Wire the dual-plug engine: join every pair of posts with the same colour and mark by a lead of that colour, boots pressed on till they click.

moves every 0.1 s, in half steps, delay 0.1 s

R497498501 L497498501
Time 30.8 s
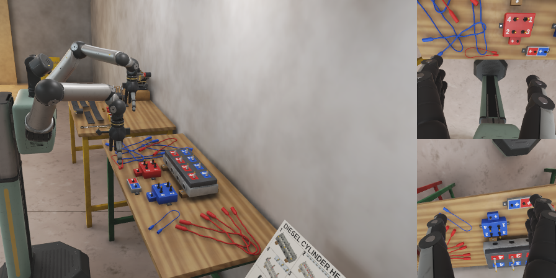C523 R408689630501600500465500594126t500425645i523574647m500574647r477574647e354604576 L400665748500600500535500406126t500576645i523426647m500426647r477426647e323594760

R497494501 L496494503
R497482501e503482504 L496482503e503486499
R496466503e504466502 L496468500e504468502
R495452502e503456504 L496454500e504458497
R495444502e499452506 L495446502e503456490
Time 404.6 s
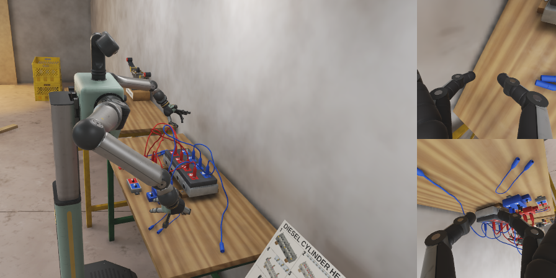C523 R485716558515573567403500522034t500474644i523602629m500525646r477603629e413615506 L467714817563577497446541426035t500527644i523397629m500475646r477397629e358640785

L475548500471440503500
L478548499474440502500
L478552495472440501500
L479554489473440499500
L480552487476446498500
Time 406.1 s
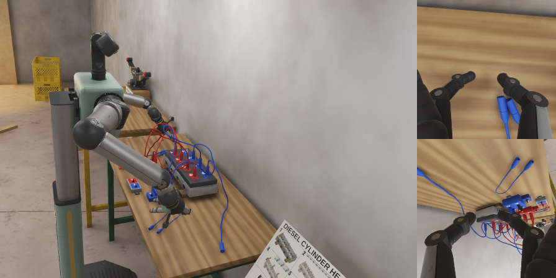C523 R485716558515573567403500522034t500474644i523602629m500525646r477603629e413614506 L458740813554582520538498407034t500527644i523397629m500475646r477397629e350658779

L477514483500492500500e477520488
L465522472500490500500e464530478
L457526466500488500500e454536471
L452530458500486500500e452538467
L456526456500486500500e453532468
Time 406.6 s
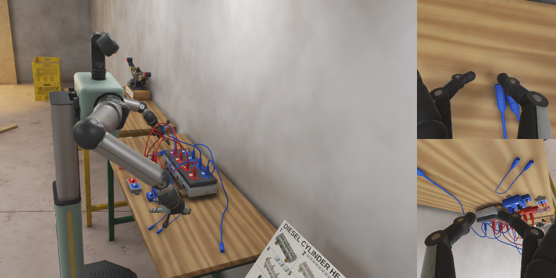C523 R485716558515573567403500522034t500474644i523602629m500525646r477603629e413614506 L450746807552582524546498411034t500527644i523397629m500475646r477397629e342664775

L458520451500490500500e457526470
L464514449501492498500e460518474
L474508459e471510482
L485502474500498500500e483506489
L493500487
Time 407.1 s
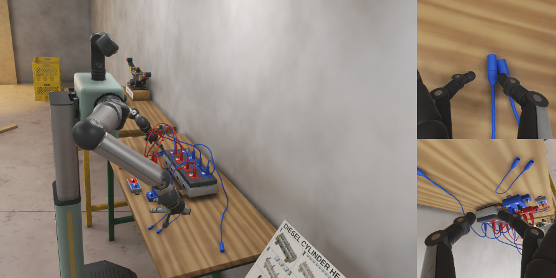C523 R485716558515573567403500522034t500474644i523602629m500525646r477603629e413615506 L441750795550581529552498415034t500527644i523397629m500475646r477397629e331670768

hold
L498500499
hold
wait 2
L481506490500496500500e485508485
L466516482500494500500e470520471
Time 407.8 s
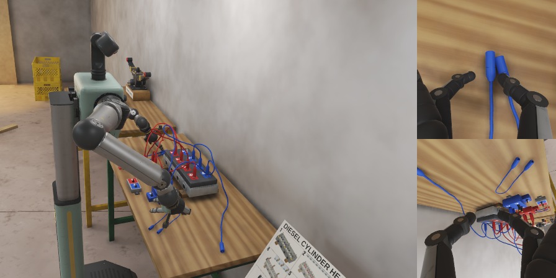C523 R485716558515573567403500522034t500474644i523602629m500525646r477603629e413615506 L440750794550582529552498415034t500527644i523397629m500475646r477397629e330670767

L474526486500494500500e477534463
L491530495e495544463
L511520506e511546467
L524506510e521544473
L527502512e527542476
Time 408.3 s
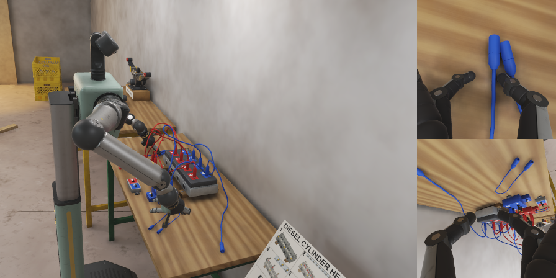C523 R485716558515573567403500522034t500474644i523602629m500525646r477603629e413614506 L437756792549582530556497417034t500527644i523397629m500475646r477397629e327679759

L526500511e527538478
L517500507m500500501e518522487
Le507508495
hold
hold
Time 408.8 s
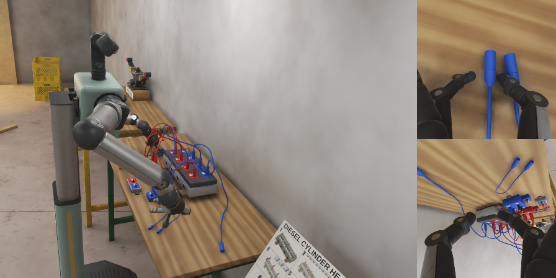C523 R485716558515573567403500522034t500474644i523602629m500525646r477603629e413614506 L443756794549582531556498417034t500527644i523397629m500475646r477397629e332687754

hold
hold
L501508498m500499501e502508492
L502514496m500501500e506516485
L501514494t500496501m500504501e504514488
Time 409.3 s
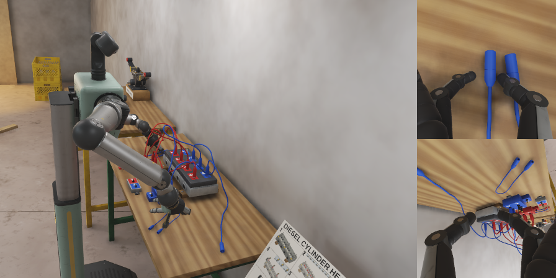C523 R485716558515573567403500522034t500474644i523602629m500525646r477603629e413614506 L443756794549582531556498417034t500527644i523397629m500475646r477397629e332687754

L500514496e503508495
L499514497497502501500m500504500
Lt500495500m500505500
Lt500494500m500506500
Lm500505500
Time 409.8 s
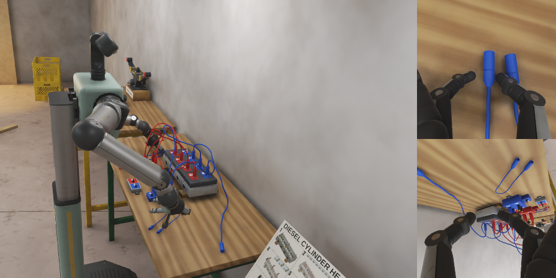C523 R485716558515573567403500522034t500474644i523603629m500525646r477603629e413615506 L443756794549581531555498417031t500523645i523397629m500475647r477397629e333689752

Lt500494500m500505500
Lt500494500m500506500
Lt500493500
Lt500493499
Lt500493499m500506500
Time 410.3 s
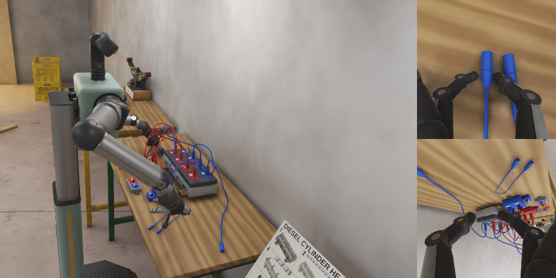C523 R485716557515573567403500522034t500474644i523603629m500525646r477603629e413615506 L444756793550581531555498417022t500519646i523397629m500480647r477397629e333689752

Lt500493499m500505500
Lt500493499m500505500
L495516502t500493499m500506500
Lt500491496i500501501m500513495r500501501
Lt500475486i500503503m500536479r500503503
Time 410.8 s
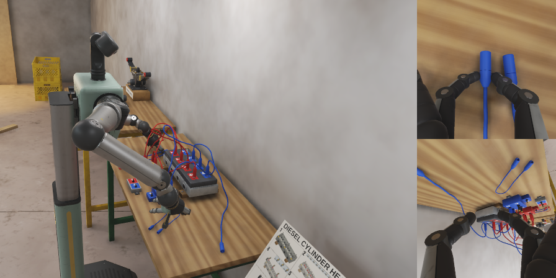C523 R485716557515573567403500522034t500474644i523602629m500525646r477603629e413615506 L444756794550581531555497417015t500515646i523397629m500483647r477397629e333689752

Lt500462474i500506505m500551458r500506505
Lt500460470i500507506m500553452r500507506
Lt500461471i500507505r500507506
Lt500462473i500506505
Li500507505m500553453r500508506
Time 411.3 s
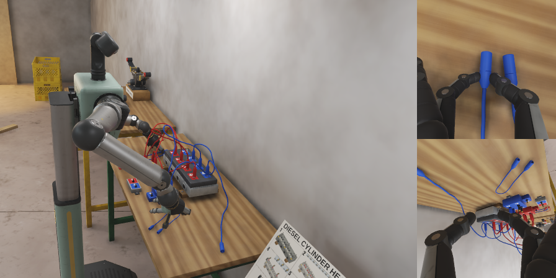C523 R485716557515573567403500522034t500474644i523603629m500525646r477603629e413615506 L444756793549581531555498417010t500512643i523405636m500485645r477400632e333689752

Li500507504r500509507
L495512504
L500504518498506499500i500505503r500506505
L505494537498512499500i500507504r500507505
L518478560499520497500i500507504m500554452r500507506
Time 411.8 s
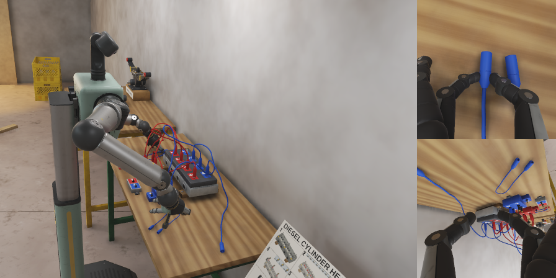C523 R485716557515573567403500522034t500474644i523602629m500525646r477603629e413615506 L444756796549582530553499415010t500512643i523413641m500485646r477403634e333689753

L527464573502528496500i500505502r500507505
L531456578504532497500t500466477i500503501m500551458r500506504
L535454575505534498500t500470482i500504502m500547466
L536452569506536497500t500475486i500506502m500541474
L537448567506536497500t500480490i500506502m500534481
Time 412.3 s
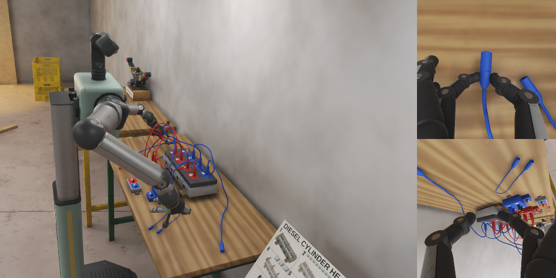C523 R485716558515573567403500522034t500474644i523602629m500525646r477603629e413615506 L452746815557580518528502404010t500512643i523421645m500485646r477415643e344681765

L536444564509536496500t500482492i500503501m500531484
L536440560512538495500t500480490i500499500m500533481r500496497
L533436554512538495500t500481492m500530484
L527428551513538493500t500481491i500498499r500495497
L522420544515538490500
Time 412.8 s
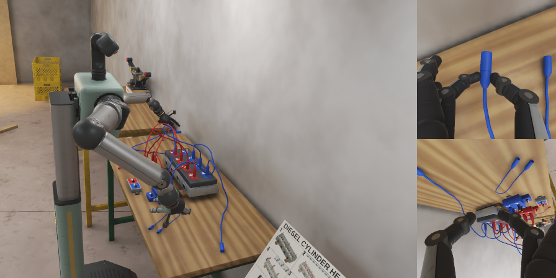C523 R485716558515573567403500522034t500474644i523602629m500525646r477603629e413614506 L462731831564576504493510401011t500514644i523424646m500485646r477417644e363669775

L517414536516536488500
L508412527516534488500
L504410522516532486500
L500408518517530484500
L496408512518530483500e524424515
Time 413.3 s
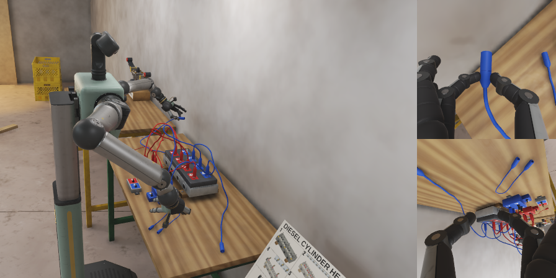C523 R485716558515573567403500522034t500474644i523602629m500525646r477603629e413614506 L466707840573568492464527411011t500514644i523423645m500485646r477412641e378651782

L491406509520528484500e505434512
L486404506520526484500e492444511
L486406501519526481500e479450509
L485410499519524481500e472456510
L486410497519524481500t500476488i500499500m500536479e463456510
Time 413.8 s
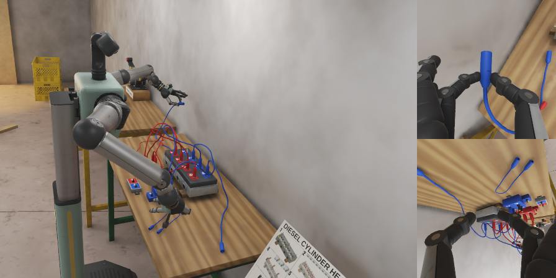C523 R485716558515573567403500522034t500474644i523602629m500525646r477603629e413614506 L463682842580558484450550429011t500514644i523423645m500485646r477412641e378634785

L486414492518522483500t500472485m500541473e468462505
L487432491515518485500t500469481m500545467e474470502
L492456494510512490500t500466478m500549461e488480501
L495478497t500463474m500552454e500488500
L496492498503502499500t500462472m500553451e503496499
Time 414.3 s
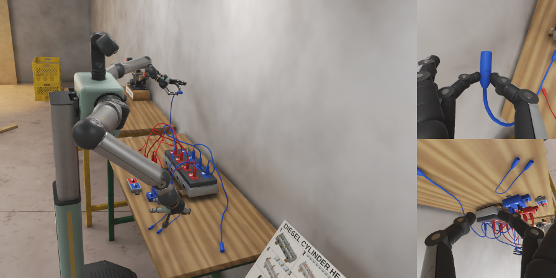C523 R485716558515573567403500522034t500474644i523602629m500525646r477603629e413614506 L461664841584549478448565445010t500513644i523422645m500485646r477412641e370625786

Lt500462473e503500499
hold
hold
hold
L497498496
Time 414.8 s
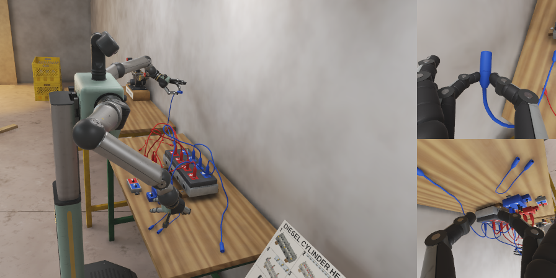C523 R485716558515573567403500522034t500474644i523602629m500525646r477603629e413614506 L461664841584550478447565446010t500512644i523422645m500485646r477412641e370625786

L498498495
hold
hold
hold
hold
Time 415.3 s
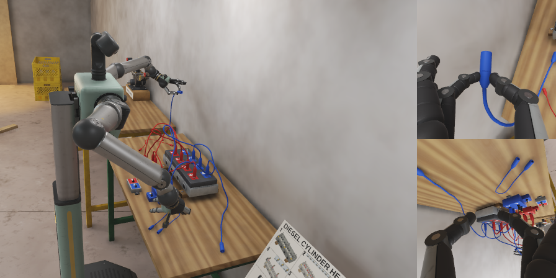C523 R485716558515573567403500522034t500474644i523602629m500525646r477603629e413614506 L461664841584550478447565446010t500512644i523422645m500485646r477412641e369625786

hold
hold
hold
hold
hold
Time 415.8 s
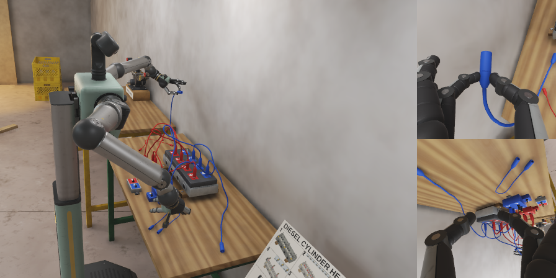C523 R485716558515573567403500522034t500474644i523602629m500525646r477603629e413614506 L461664841584550478447565446010t500512644i523422645m500485646r477412641e369625786

hold
hold
hold
hold
hold
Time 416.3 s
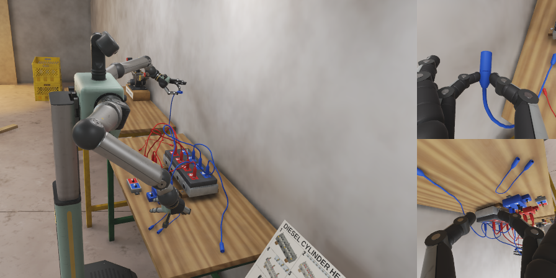C523 R485716558515573567403500522034t500474644i523603629m500525646r477603629e413614506 L461664841584550478447565446010t500512644i523422645m500485646r477412641e369625786

hold
hold
hold
hold
hold
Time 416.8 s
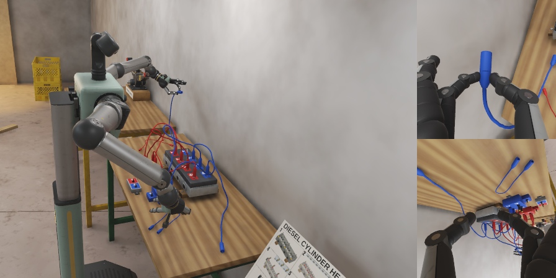C523 R485716558515573567403500522034t500474644i523602629m500525646r477603629e413614506 L461664841584550478447565446010t500512644i523422645m500485646r477412641e369625786

hold
hold
L496474495505504496500
L493448492510510490500
L489418487517514484500
L487398482521518482500t500465477i500501500m500552454e478460499
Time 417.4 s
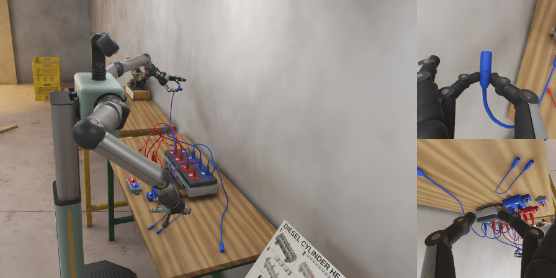C523 R485716558515573567403500522034t500474644i523603629m500525646r477603629e413614506 L460657840585546476448570452010t500512644i523422645m500485646r477412641e368623786

L487388477524520481500t500469481i500504501m500548462r500502501e480452496
L491388475524520481500t500474486m500543470e484452496
L493390471522518480500t500471484i500501501m500546466r500501500
L496392469522518480500t500468480i500499500m500550460r500501500e488460493
L498396465523516483500t500464475i500498499m500552453r500502501
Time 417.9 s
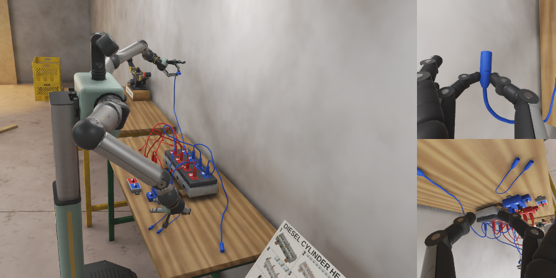C523 R485716558515573567403500522034t500474644i523602629m500525646r477603629e413614506 L458627834588536470457587477010t500513644i523425646m500485646r477414642e362612785

L500396462523516483500t500462473m500553450r500504502
L503396456523516483500i500498499r500504502e498460490
L508396450522516484500t500463474e492460489
L509400446522516484500r500503501
L510404442522516484500
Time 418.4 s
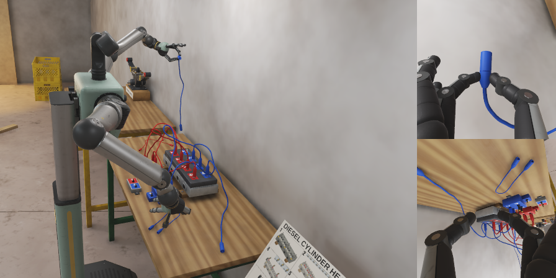C523 R485716558515573567403500522034t500474644i523602629m500525646r477603629e413614506 L460600822588530463469595502010t500513644i523423645m500485646r477418643e360601783

L518408437522516484500r500503501
L521412432521514486500
L523416426521514486500
L524422425521516486500
L529430420520516488500
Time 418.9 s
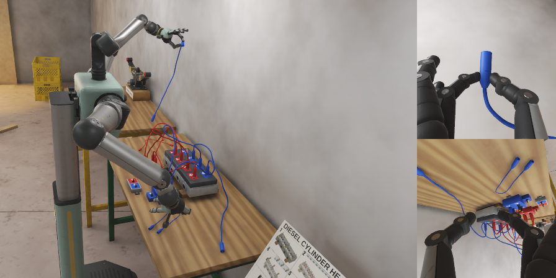C523 R485716558515573567403500522034t500474644i523602629m500525646r477603629e413614506 L465576804586526457484595525010t500513644i523422645m500485645r477421645e361593780

L532434415522516489500
L535440410522516489500
L536446408522516489500
L538456407521514491500
L539460405521514491500
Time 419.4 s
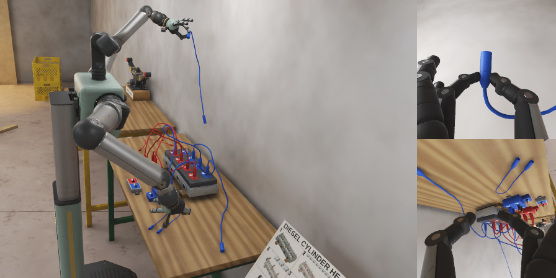C523 R485716558515573567403500522034t500474644i523602629m500525646r477603629e413614506 L475560780582527449499589546010t500513644i523422645m500485645r477421645e367586777

L538466403519514490500
L539470401518514492500
L538476403517514493500
L540480399518514492500e530478482
L539486396517512493500
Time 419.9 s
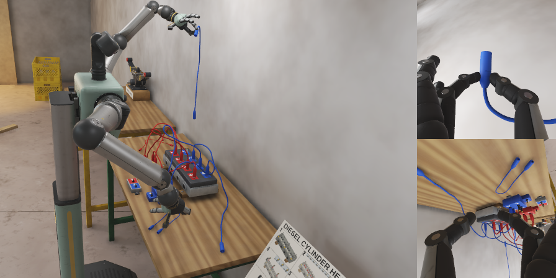C523 R485716558515573567403500522034t500474644i523602629m500525646r477603629e413614506 L487552754577531444512579560010t500513644i523422645m500485645r477421645e375580773

L537490397516510495500
L538492400514510494500
L539496398514510494500
L536500399514510494500
L533504400514510494500
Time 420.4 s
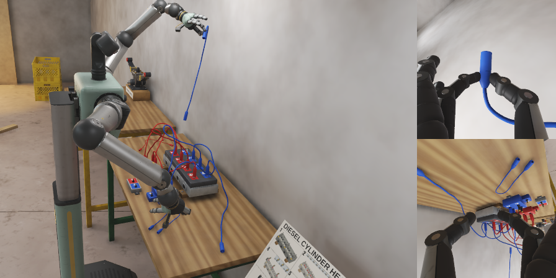C523 R485716558515573567403500522034t500474644i523602629m500525646r477603629e413614506 L499550725573536442522568570010t500513644i523422645m500485645r477421645e385575766

L532506397514508496500
L531506396514506496500e539478462
L528508397514506496500e535480460
L526512396512508495500e539482457
L525516398512508495500
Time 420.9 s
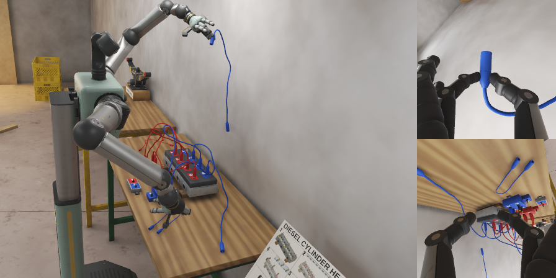C523 R486716558515573567403500522034t500474644i523602629m500525646r477603629e413614506 L509553696570541442529558576010t500513644i523422645m500485645r477421645e397569756

L522516399513506493500
L517518396513506493500
L513520396513508493500
L506524395513510493500
L500526394515512492500
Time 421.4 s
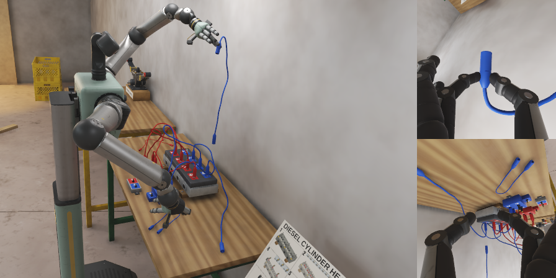C523 R486716558515573567403500522034t500474644i523603629m500525646r477603629e413614506 L515558667568545442538547580010t500513644i523422645m500485645r477421645e407565743

L491528398517514493500e522484446
L480532401517516493500e516484449
L469536406520520492500
L459542410523524492500
L447544417523528492500
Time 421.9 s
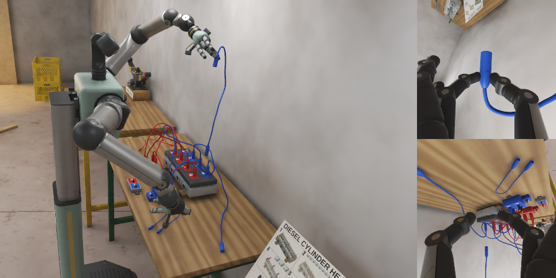C523 R486716558515573567403500522034t500474644i523602629m500525646r477603629e413614506 L511568639561551440553530579010t500513644i523422645m500485645r477421645e413562730

L439546424523530492500
L429550433523532492500t500465477m500552453r500502501
L424552443523534492500t500469481i500504502m500548461r500505502
L416554453521536491500t500474486i500507503m500543469r500507503e495494497
L418554463519534490500t500479490i500506502m500537476
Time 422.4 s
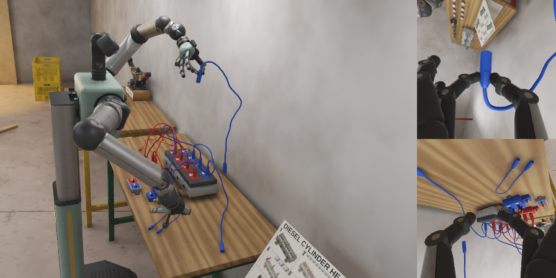C523 R486716558515573567403500522034t500474644i523602629m500525646r477603629e413614506 L494583619547560436576509564010t500513644i523424646m500485646r477424646e414561725

L437540478513526493500t500481491i500502501m500535479r500502501
L461522488508516498500t500477488i500497499m500540474r500498499
L483510498t500476488m500539474
Lt500481491i500498499m500532481
Lt500482492i500498499m500531482r500498499
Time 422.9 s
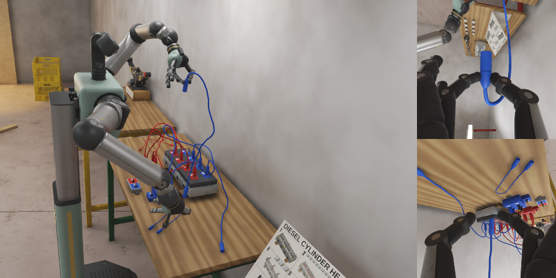C523 R486716558515573567403500522034t500474644i523603629m500525646r477603629e413614506 L482591615539564434586500551011t500514644i523425646m500485646r477426646e413560726

Lr500498499
L495498502i500498499
hold
L494498503
hold
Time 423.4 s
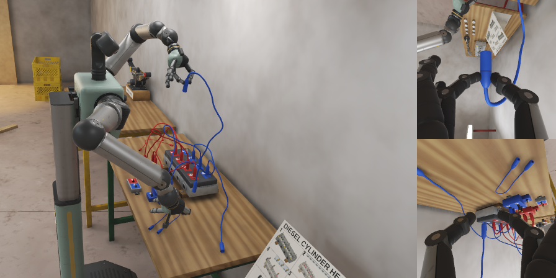C523 R485716558515573567403500522034t500474644i523603629m500525646r477603629e413614506 L482591615539564434586500551011t500514645i523423645m500485645r477424645e413560726

L495498504
hold
hold
hold
hold
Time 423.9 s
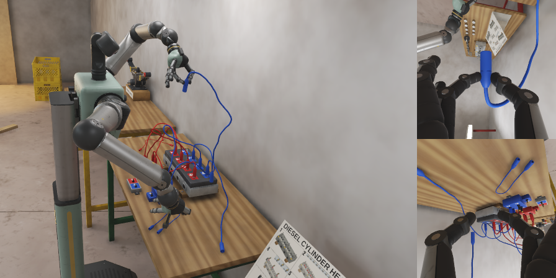C523 R486716558515573567403500522034t500474644i523603629m500525646r477603629e413614506 L482591615539564434586501551011t500514645i523423645m500485645r477423645e413560727

hold
hold
hold
hold
hold
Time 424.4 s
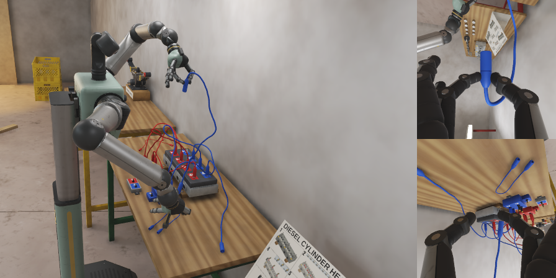C523 R486716558515573567403500522034t500474644i523602629m500525646r477603629e413614506 L482591615539564434586501551011t500514645i523423645m500485645r477423645e413560727

hold
hold
hold
hold
hold
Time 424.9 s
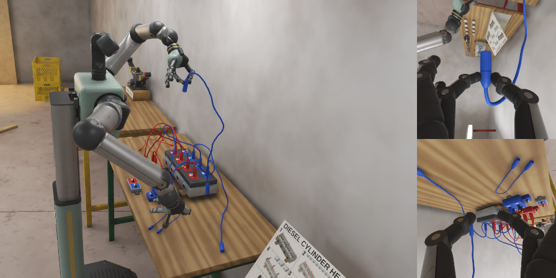C523 R486716558515573567403500522034t500474644i523602629m500525646r477603629e413614506 L482591615539564434586501551011t500514645i523423645m500485645r477423645e413560727

hold
hold
hold
hold
hold
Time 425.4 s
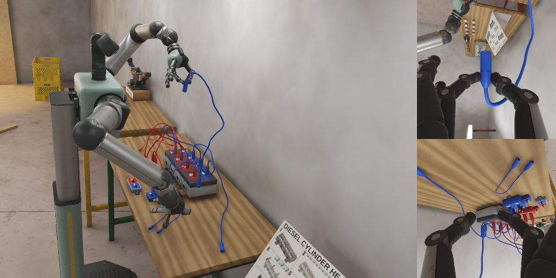C523 R486716558515573567403500522034t500474644i523603629m500525646r477603629e413614506 L482591615539564434586501551011t500514645i523423645m500485645r477423645e413560726

hold
hold
hold
hold
hold
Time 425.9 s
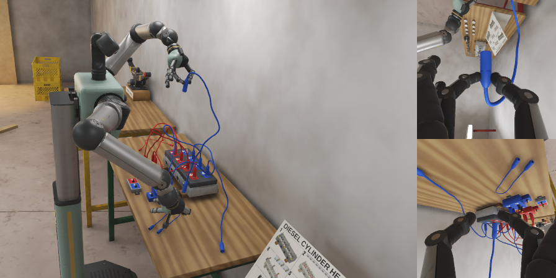C523 R486716558515573567403500522034t500474644i523602629m500525646r477603629e413614506 L482591615539564434586501551011t500514645i523423645m500485645r477423645e413560727

hold
hold
hold
hold
hold
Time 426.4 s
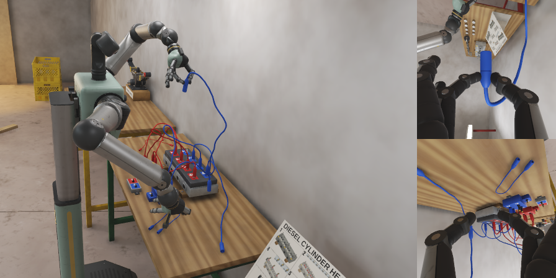C523 R486716558515573567403500522034t500474644i523602629m500525646r477603629e413614506 L482591615539564434586501551011t500514645i523423645m500485645r477423645e413560727

hold
hold
Lt500480490m500530483r500499500
hold
hold
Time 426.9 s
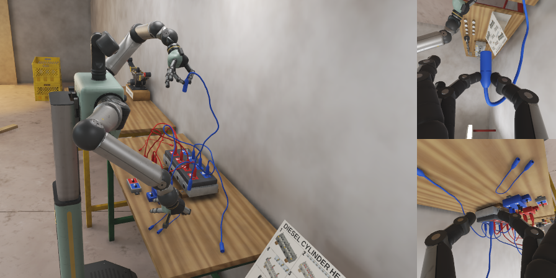C523 R486716558515573567403500522034t500474644i523603629m500525646r477603629e413614506 L482591615539564434586501551011t500514645i523423645m500485645r477423645e413560727

hold
hold
hold
hold
hold
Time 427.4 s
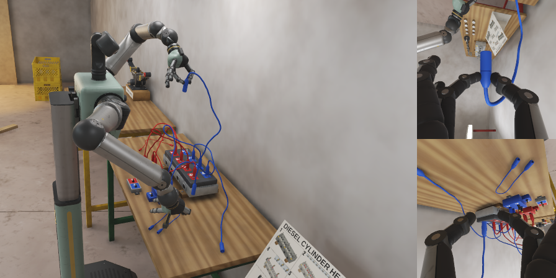C523 R486716558515573567403500522034t500474644i523603629m500525646r477603629e413614506 L482591615539564434586501551011t500514645i523423645m500485645r477422645e413560727

hold
hold
hold
hold
hold
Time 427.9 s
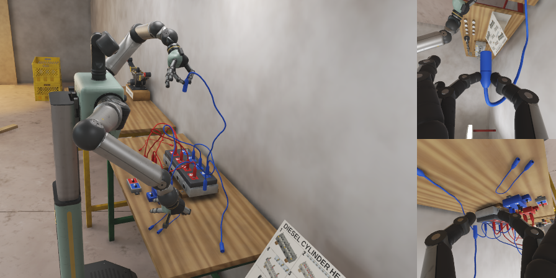C523 R486716558515573567403500522034t500474644i523603629m500525646r477603629e413614506 L482591615539564434586501551011t500514645i523423645m500485645r477422645e413560727

hold
hold
hold
hold
hold
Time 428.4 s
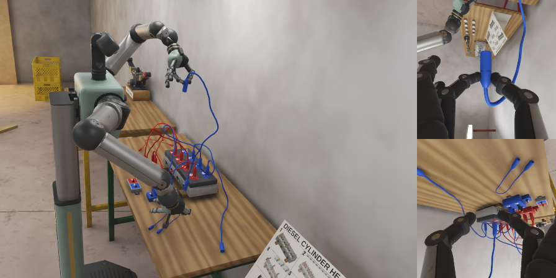C523 R486716558515573567403500522034t500474644i523602629m500525646r477603629e413614506 L482591615539564434586501551011t500514645i523423645m500485645r477422645e413560727

hold
hold
hold
hold
hold
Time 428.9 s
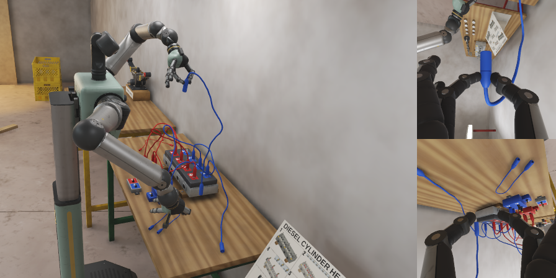C523 R486716558515573567403500522034t500474644i523603629m500525646r477603629e413614506 L482591615539564434586501551011t500514645i523423645m500485645r477422645e413560727

hold
hold
hold
hold
hold
